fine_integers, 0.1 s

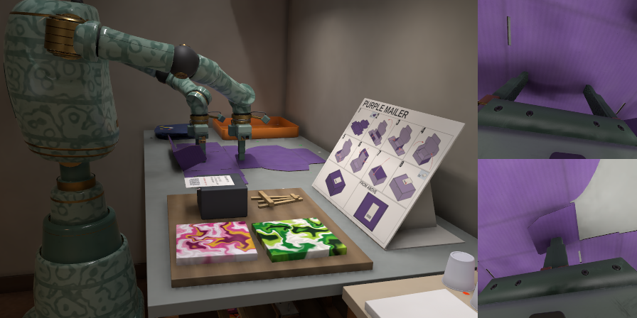R 567 -68 853, 0 0 -100, 1 -100 0, 0. L 436 45 835, 1 0 -100, 1 -100 0, 109. Base. Camera 265 -1495 1237, 19 95 -26, 98 -20 1
56678,-6795,85261,31395,90,54,0,43598,4548,83485,-31407,-184,-145,10892,0,0,0

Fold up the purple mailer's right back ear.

56808,-6810,84812,31410,95,105,6,43528,4470,82546,-31346,-166,-122,11000,-3,3,4
